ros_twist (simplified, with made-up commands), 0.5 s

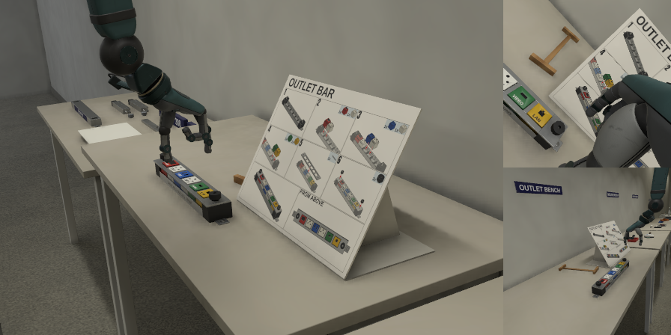R 336 -353 1008, 0 0 -100, 59 -81 0, 47, tips 15 4 124, 15 89 125, 6 43 74. Base. Camera -746 -593 1343, 94 10 -32, 9 -99 -6

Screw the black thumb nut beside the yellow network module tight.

finished: true
